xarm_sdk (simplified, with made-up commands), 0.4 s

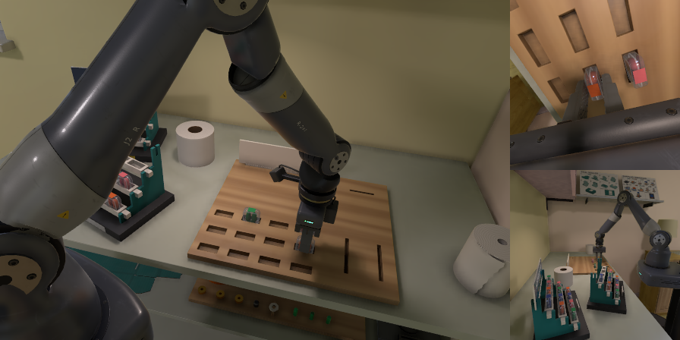R 471 -222 779, 0 1 -100, 97 23 0, 22. Base. Camera -40 -365 1320, 72 39 -58, 50 -86 5
arm.set_servo_cartesian([470.6, -221.8, 779.5, -179.9, -0.4, 103.3])
arm.set_gripper_position(167)
base.move(0.0, 0.0, 0.0)

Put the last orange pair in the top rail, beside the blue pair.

arm.set_servo_cartesian([469.8, -221.4, 780.1, -179.8, -0.5, 103.3])
arm.set_gripper_position(121)
